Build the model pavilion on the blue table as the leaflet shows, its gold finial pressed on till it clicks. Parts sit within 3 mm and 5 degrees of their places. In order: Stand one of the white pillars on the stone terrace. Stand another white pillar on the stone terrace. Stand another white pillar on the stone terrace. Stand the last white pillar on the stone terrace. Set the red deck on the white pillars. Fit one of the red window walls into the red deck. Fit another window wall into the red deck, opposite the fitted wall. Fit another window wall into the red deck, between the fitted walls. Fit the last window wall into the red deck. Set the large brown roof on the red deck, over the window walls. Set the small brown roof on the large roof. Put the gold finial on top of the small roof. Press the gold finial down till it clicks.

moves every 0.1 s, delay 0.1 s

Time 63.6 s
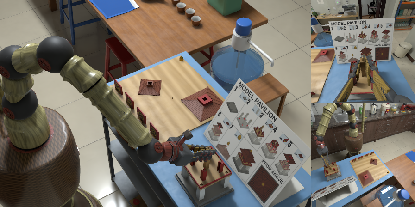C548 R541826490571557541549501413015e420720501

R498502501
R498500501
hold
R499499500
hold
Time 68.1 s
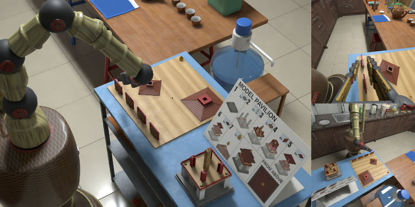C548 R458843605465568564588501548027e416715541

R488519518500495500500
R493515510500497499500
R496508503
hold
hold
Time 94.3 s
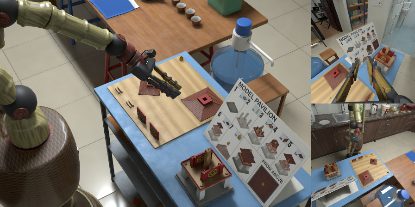C548 R511803547577559475468501405026e377703533

R462521535502518503500
R462524534502518503500
R463529531503517504500
R464533530503517504500
R467538526503516504500
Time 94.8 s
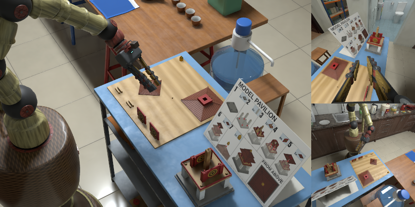C548 R490815566562563454440501420026e385705544

R470542523503515503500
R476547518503514503500
R482549514503512502500
R489546508502510502500
R495540503502508501500
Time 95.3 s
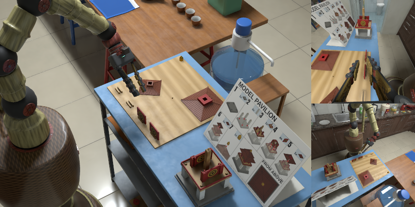C548 R476837577546567442422500438026e396714562

R499529498502505501500
R501519495
R501508496501500500500
hold
R500499499
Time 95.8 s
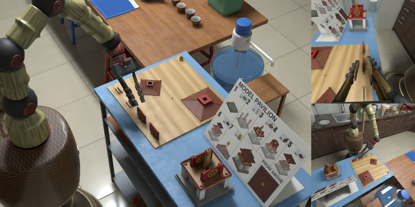C548 R475851577541568439417500444026e403721569

hold
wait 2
R500499498
R501499497
hold
hold
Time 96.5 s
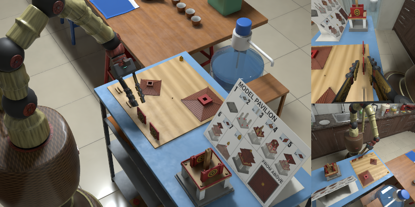C548 R475851577541569440417500444026e404721569

hold
R502506494500501500500
R505514490500502500500
R506520488
R506519490
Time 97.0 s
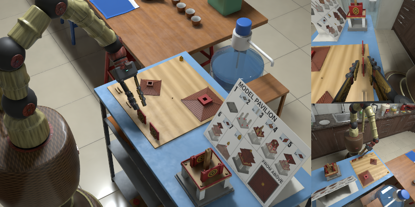C548 R477855574539569439416500446026e406723570

R504515491
R502508494501500500474
R501504496
R500501498500500500500
R500500498
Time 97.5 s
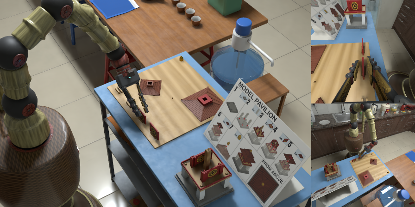C548 R478861571539569439416500446025e410726571

hold
hold
hold
hold
R499489499
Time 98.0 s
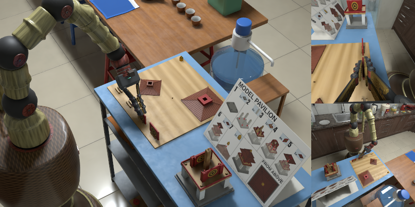C548 R479861571539569439416500446005e410727571

R500477498
R502462495
R504453490500501500500
R508449482
R512452474
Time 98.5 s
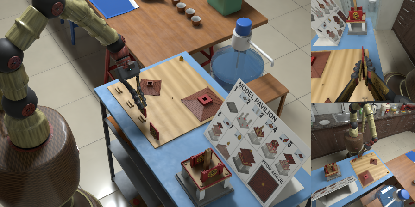C548 R480846569539569439416500446005e405719565

R517457466499501500500
R520462461499502500500
R522467458
R523472455
R524476453499501499500
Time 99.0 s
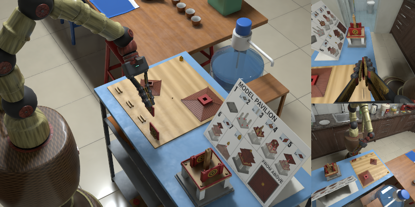C548 R490827551537569438415500448005e399710551

R525480452499502499500
R527483452
R527486451
R527488451500501499500
R528489451500501499500
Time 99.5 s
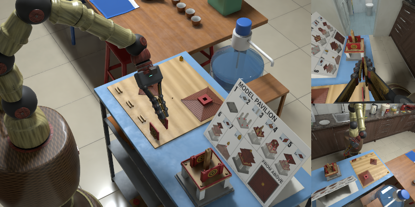C548 R503818527536569438414500449005e399707542

R529492451
R529494451499501500500
R530496452
R530498453
R530502455499500499500
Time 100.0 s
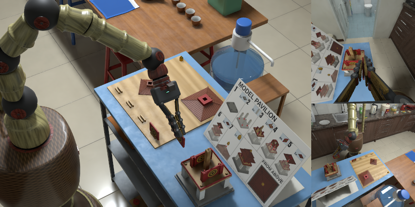C548 R519815503535569437413499451005e407708536

R530504459
R528506468
R524509478
R516511490
R508512499
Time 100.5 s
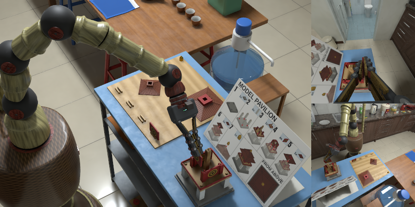C548 R533819486535569436413500452005e419713530

R501507502
hold
R499499501
hold
hold
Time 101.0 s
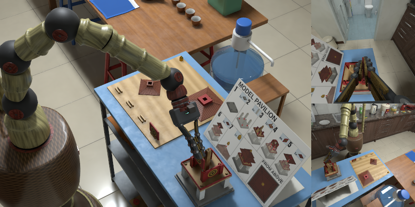C548 R534822486535569436413500451005e422715530

hold
hold
R498497502
hold
R498498502
hold
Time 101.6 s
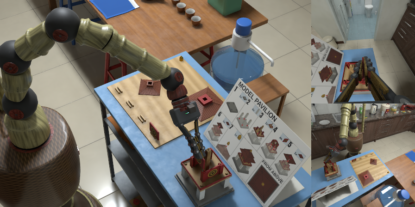C548 R534822486535569436413500451005e422715530

hold
R498500500
R498502500500500501500
R498503500
R499503500
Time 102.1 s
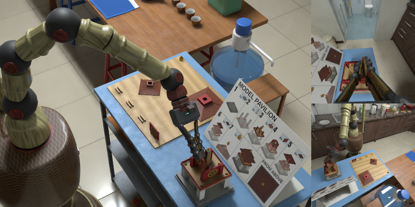C548 R534823486535569436413499451005e423715530

R499503501
R499503501
R499503501
R498504500
R498507500
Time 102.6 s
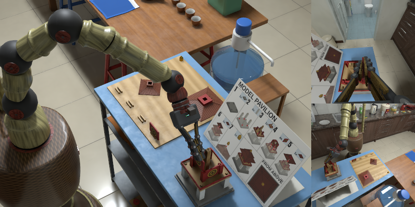C548 R534825486535569436413499451005e424716530

R498510501
R499513501
R499515501
R499515500
R498515500
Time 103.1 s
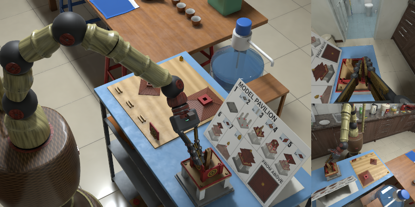C548 R534832486535569436413499451005e427719530

R498512501
R498509501
R499506501
R498504500
hold
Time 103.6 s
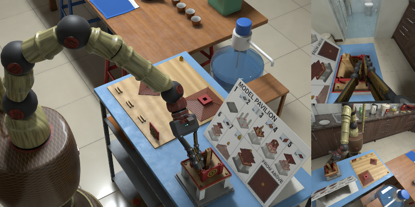C548 R534838486535569436413499451005e430722530

hold
hold
R499499500500500500510
R499499500500500500504
hold
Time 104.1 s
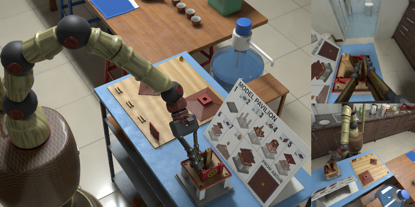C548 R534838486535569436413499451005e430722530

hold
hold
hold
R498497501
hold
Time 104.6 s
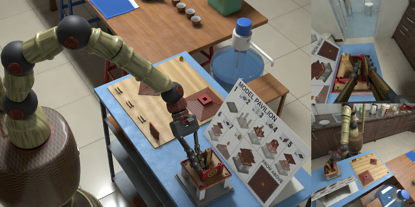C548 R534839486535569436413499451010e430722530

hold
hold
hold
R497490503
R494482505
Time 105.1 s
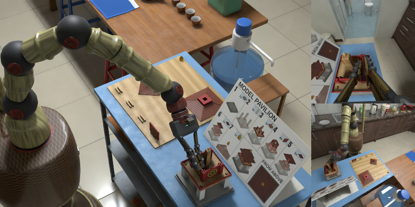C548 R534839486535569436413499451010e430722530

R489478507
R484482510
R476488519
R471493530500500500516
R467498540
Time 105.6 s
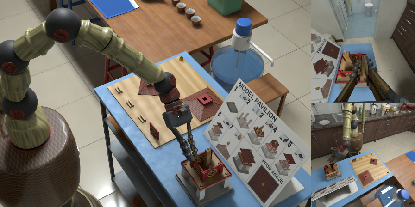C548 R526831492535569437413499451010e422717532

R468501544
R469505546500499500500
R471507547e487500517
R471508547501499500500e489501517
R472509547501499501500e491502517
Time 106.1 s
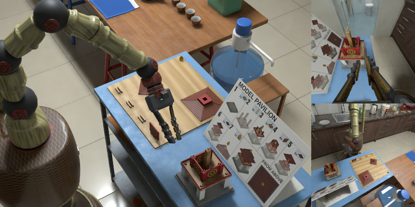C548 R511833515537568437413500450023e412713539

R473510547500498501500e494502518
R474512548
R474513547501499500500
R475514547501499500500
R477516543501499500500
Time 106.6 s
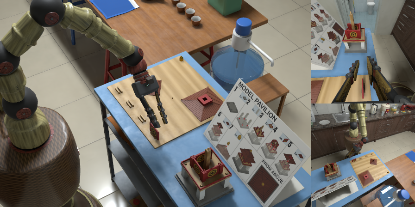C548 R497839539538568438415500448026e407714548

R480517540501499500500
R485518530501499500500
R489518521
R495516508
R500513500
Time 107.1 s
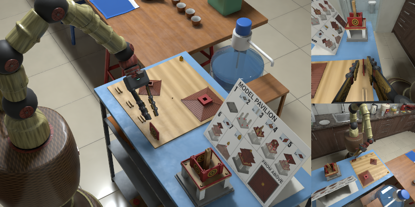C548 R489848555540568438416500446026e408718558

R502508497
hold
hold
hold
hold
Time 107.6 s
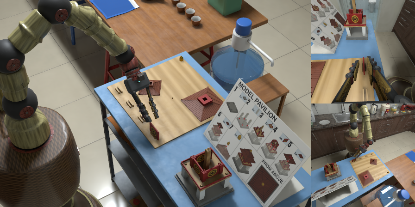C548 R490851555539568439416500446026e410720560

R499499498
R500499496
hold
hold
hold
R502507495
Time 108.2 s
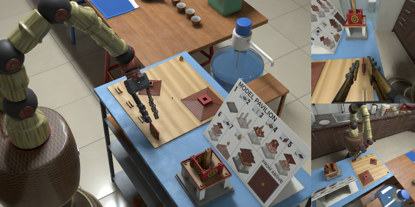C548 R490851554539569439416500446026e410720559

R504515491
R505520488
R506519490
R504514492
R502509494500499500474
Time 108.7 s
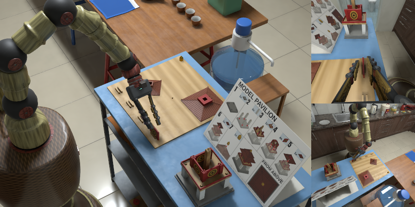C548 R492858551539569439416500446026e415724560

R501504496
hold
hold
hold
R500499499
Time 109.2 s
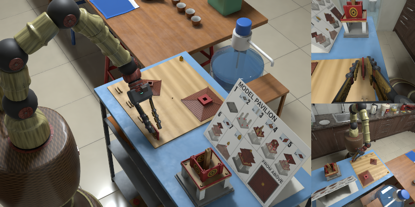C548 R493861549540568439416500446023e417726560

hold
hold
hold
R499489499
R500478498
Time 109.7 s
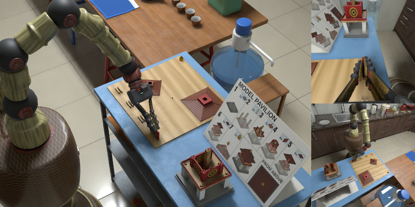C548 R493862549540568439416500446005e417726560

R506466494
R512462487500501500500
R523460480500502500500
R530462475
R535466471
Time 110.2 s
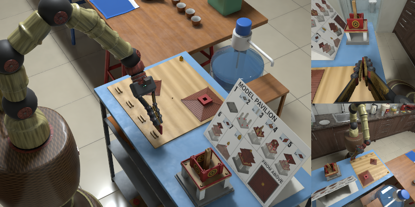C548 R498846545539569439416500446005e412718554

R536469469499501500500
R537472467
R538473467500502499500
R538476466
R538477466500501499500
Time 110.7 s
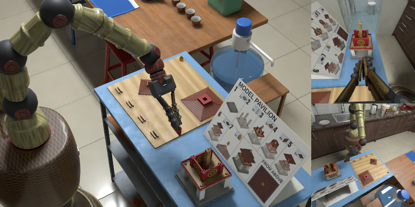C548 R517831530537569438414500449005e416715546

R539479465499501499500
R539480465
R538482464
R537484463500501499500
R534487464
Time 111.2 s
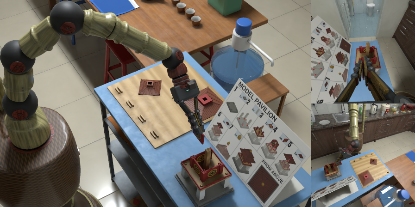C548 R537822513536569437413500450005e425717540

R529490467
R520496472
R511501478
R503507486
R499509495
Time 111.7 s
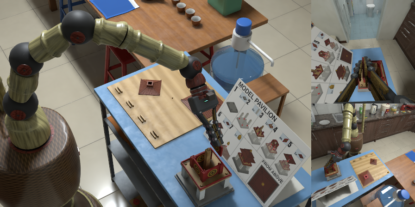C548 R551819496535569437413500451005e433721534

R497506499
hold
hold
hold
hold
R498498502
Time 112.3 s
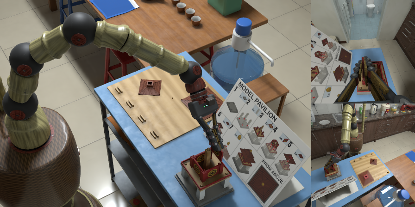C548 R551822495536569437413501451005e434722533

hold
R497498502
hold
hold
hold
R499500500
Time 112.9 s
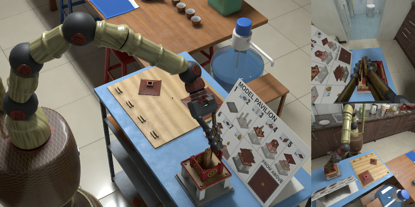C548 R551822495536569437413501451005e434722533

R499502501
R499503501
R498503501
R498503500
R498503500
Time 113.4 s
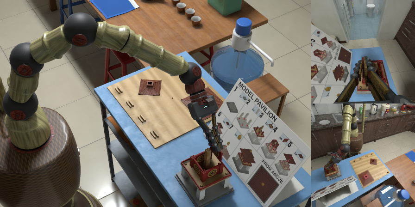C548 R551824495536569437413500451005e435722533

R499504500
R499505501
R499507501
R498509501
R498513501
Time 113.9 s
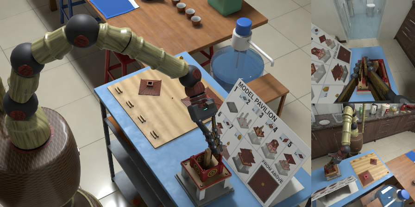C548 R551827495536569437413500451005e436724533

R498515500
R499516500
R499514500
R498511501
R498509501
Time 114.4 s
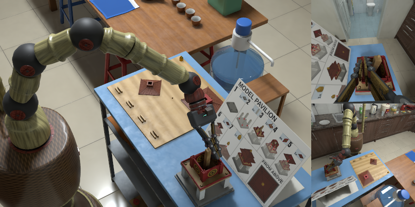C548 R551836495536569437413500451005e439727534

R498506501
R499504500
hold
hold
hold
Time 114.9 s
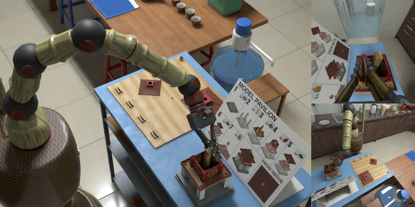C548 R551839495536569437413501451005e440729534

R499499500500500500510
R499499500500500500504
hold
hold
hold
R498496501
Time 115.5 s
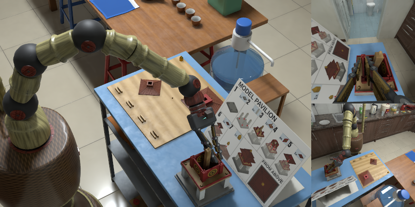C548 R551839495536569437413500451013e440729534

hold
hold
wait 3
R497490503
R496482507
R497478513
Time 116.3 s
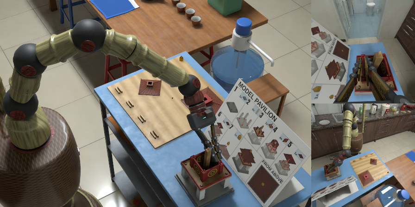C548 R550838496536569437413500451010e440728534

R497483520
R495489533501500500500
R490493544502500501540
R484498552505499503540
R482501555509499505540
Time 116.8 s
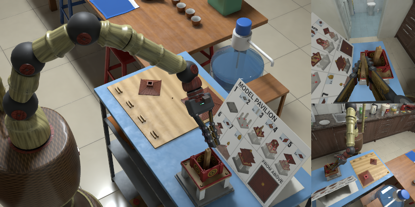C548 R548831509536570438413501451010e436725539

R483504555512499507540
R485505556513499508540
R489507556514499508540
R492508557515499509540
R495509557516499509540
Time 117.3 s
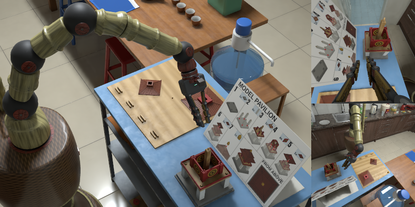C548 R541833537528583452414501449027e433722546

R498510557516498509535
R502511557516498509500
R506511557516498509500
R510513556515499509500
R512514554514499509500
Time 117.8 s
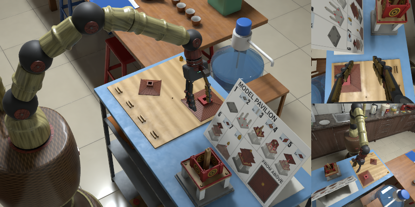C548 R540839566515596476415500447070e439726553

R514515551513499508500
R515515547512498506500
R513516538510499505500
R511515529508499503500
R506515516505500502500
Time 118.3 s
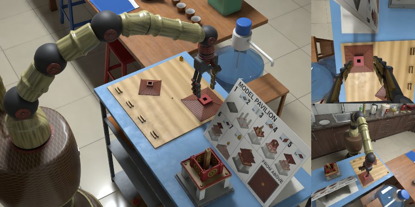C548 R547847591502600496416499446070e452741560

R502513506
R500508500
hold
hold
hold
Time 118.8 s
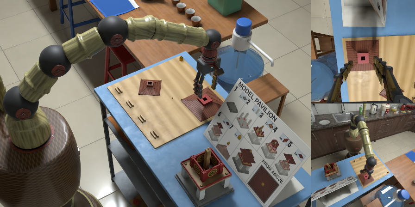C548 R549853596500600500416500446070e456746561

hold
hold
R499499499
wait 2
R500498499
hold
R499500499
R498508499
R498517499
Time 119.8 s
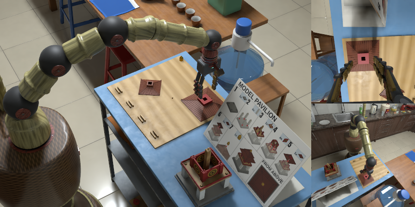C548 R549853596500600500416500446070e456746561

R499524499
R499523500501500500500
R499518500
R498511499500500500469
R499505499
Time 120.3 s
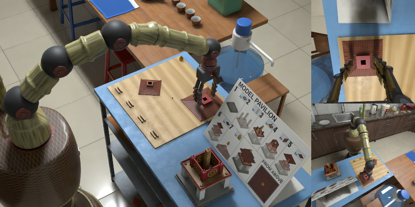C548 R549865596500600501416500446070e458751562

hold
hold
hold
R499498499
hold
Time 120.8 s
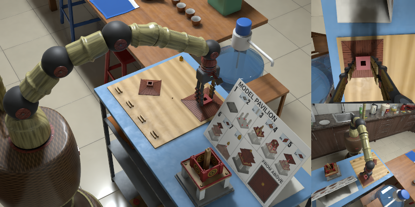C548 R549866596500600500416500446048e459752562

hold
R499488499
R499476499
R498459498501500499490
R494449495
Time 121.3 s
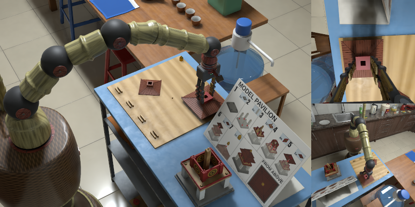C548 R549860596500600500416500446047e458750562

R490443491500501500500
R486443487
R481446482
R477449478
R473453474500501501500
